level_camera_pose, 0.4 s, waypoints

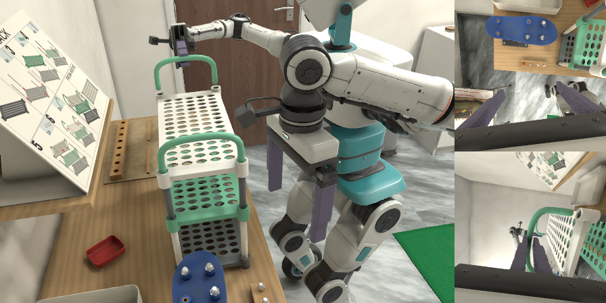R -139 358 1003, 17 -5 -98, 0 100 -5, 13. L 94 442 475, 0 100 0, -39 0 92, 128. Base. Camera 786, -3 56 83, 100 5 0
R465590501517495402500600495013 L523610369500600500461500592128 B500500500

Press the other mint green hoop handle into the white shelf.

R465591501517495402500600495000
